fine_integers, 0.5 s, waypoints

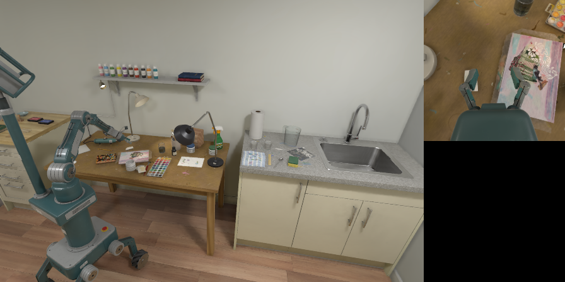R 668 148 873, 60 -42 -68, -57 -82 1, 57. Base. Camera -539 -1288 1806, 78 41 -47, 47 -88 1
66832,14761,87339,25540,-7857,11071,5668,0,0,0

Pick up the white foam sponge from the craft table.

66858,21874,84742,26051,-7070,11289,5668,-15,-38,6
